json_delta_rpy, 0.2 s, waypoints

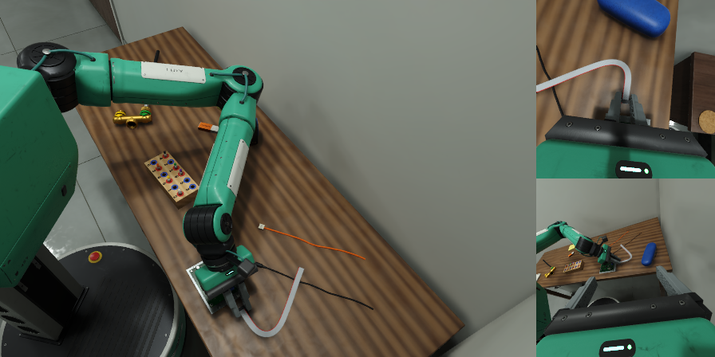R 454 -336 297, 43 74 -51, 78 -59 -20, 110. L 532 -35 24, 37 -38 -85, -71 -71 0, 16. Camera 619 -308 834, -9 60 -79, 98 19 3

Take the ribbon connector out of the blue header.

{"right": {"position": {"x": 0.2, "y": 0.0, "z": 0.0}, "rotation": {"roll": -0.1, "pitch": -0.1, "yaw": 0.0}}, "left": {"position": {"x": 0.5, "y": 0.1, "z": -0.9}, "rotation": {"roll": 0.1, "pitch": 0.0, "yaw": 0.0}, "grip": 0.31}}
